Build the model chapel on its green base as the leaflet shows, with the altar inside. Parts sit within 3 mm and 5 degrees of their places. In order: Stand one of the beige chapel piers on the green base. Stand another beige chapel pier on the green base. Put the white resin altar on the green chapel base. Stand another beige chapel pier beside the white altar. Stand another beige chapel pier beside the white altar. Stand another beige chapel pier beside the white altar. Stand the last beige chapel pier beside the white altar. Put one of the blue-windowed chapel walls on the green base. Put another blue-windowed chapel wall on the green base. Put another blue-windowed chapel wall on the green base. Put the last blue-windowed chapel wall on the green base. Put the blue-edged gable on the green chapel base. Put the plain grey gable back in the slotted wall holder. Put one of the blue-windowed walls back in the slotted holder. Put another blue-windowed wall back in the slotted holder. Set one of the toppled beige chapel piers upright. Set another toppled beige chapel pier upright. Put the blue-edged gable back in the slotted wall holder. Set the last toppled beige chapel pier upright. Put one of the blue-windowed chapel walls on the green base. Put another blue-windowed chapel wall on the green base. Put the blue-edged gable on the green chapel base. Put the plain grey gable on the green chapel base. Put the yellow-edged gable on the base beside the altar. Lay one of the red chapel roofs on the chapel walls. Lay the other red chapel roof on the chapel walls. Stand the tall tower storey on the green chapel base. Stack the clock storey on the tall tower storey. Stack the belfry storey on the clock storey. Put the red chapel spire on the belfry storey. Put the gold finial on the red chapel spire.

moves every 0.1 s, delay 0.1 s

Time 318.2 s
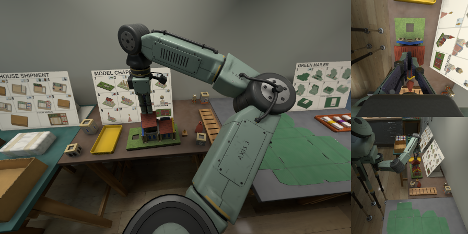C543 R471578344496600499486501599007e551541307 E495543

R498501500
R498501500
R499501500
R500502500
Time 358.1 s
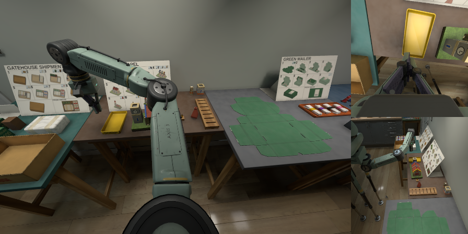C543 R407589360500600500598500520000e489555331 E495543

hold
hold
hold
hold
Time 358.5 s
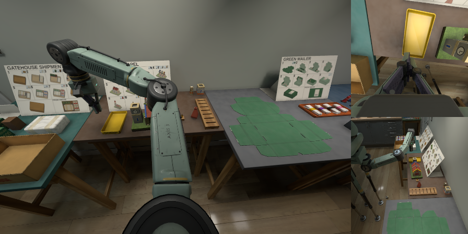C543 R407589360500600500598500520000e489555331 E495543

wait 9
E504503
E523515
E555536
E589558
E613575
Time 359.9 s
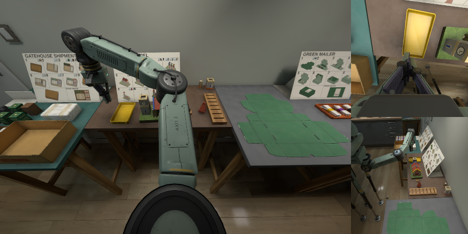C547 R424587371500600500600500508000e501553332 E502547

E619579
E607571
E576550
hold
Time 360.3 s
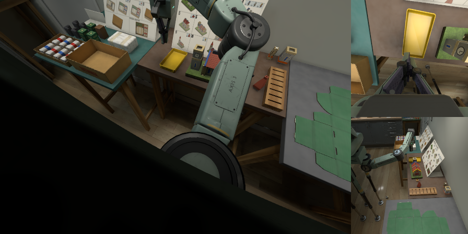C565 R496581394500600500593500462000e548547325 E529565

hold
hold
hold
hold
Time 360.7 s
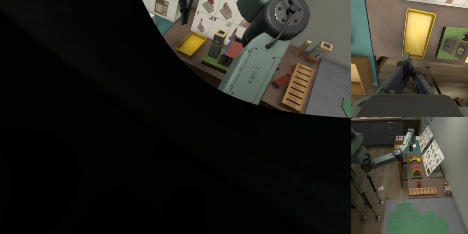C569 R512580395500600500589500454000e557546321 E534569

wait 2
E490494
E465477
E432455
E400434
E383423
